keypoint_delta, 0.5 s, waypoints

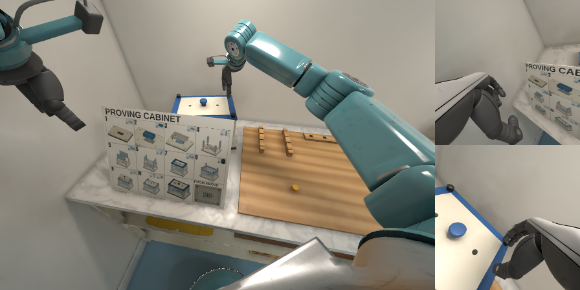R 42 277 585, 1 100 2, -8 -2 100, 50, tips 15 15 124, 24 80 126, 6 80 125. L -269 163 216, 1 100 0, 84 -1 -54, 30, tips 16 -16 107, 16 -78 107, 6 -44 74. Base. Head -22 46. Camera 506, 0 72 70, 100 0 0

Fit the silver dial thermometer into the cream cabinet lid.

R503500500499499495498499504t500500500i500500500m500500500 L503499500499501499499500499t500500500i500500500m500500499 B442417359
